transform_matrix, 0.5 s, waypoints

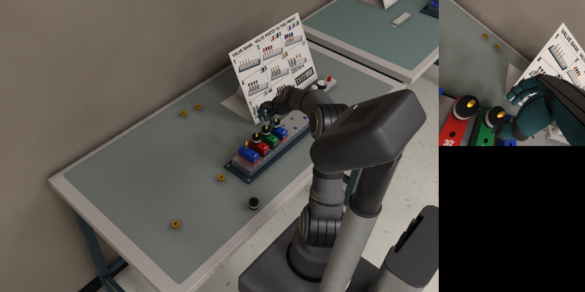R 475 -298 135, 1 1 -100, 92 -38 1, 43, tips 13 12 104, 20 67 105, 6 67 105. Base. Camera -187 634 1173, 48 -51 -71, -72 -69 0
matrix: 0.381 0.925 0.010 0.475 0.925 -0.381 0.006 -0.298 0.009 0.007 -1.000 0.135; gripper: 0.043; thumb: 0.013 0.012 0.104; index: 0.020 0.067 0.105; middle: 0.006 0.067 0.105
base: 0.000 0.000 0.000

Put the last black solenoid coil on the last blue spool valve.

matrix: -0.249 0.968 0.007 0.421 0.968 0.249 0.007 -0.198 0.005 0.009 -1.000 0.155; thumb: 0.013 0.011 0.104
